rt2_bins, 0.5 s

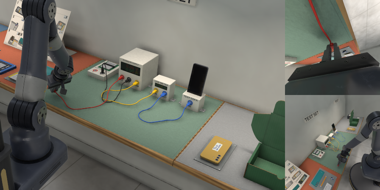R 432 157 41, 29 50 -82, -89 46 -3, 11. Base. Camera -783 -755 910, 80 31 -51, 39 -92 7

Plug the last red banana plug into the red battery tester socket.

0 157 118 166 67 121 168 255 128 128 128
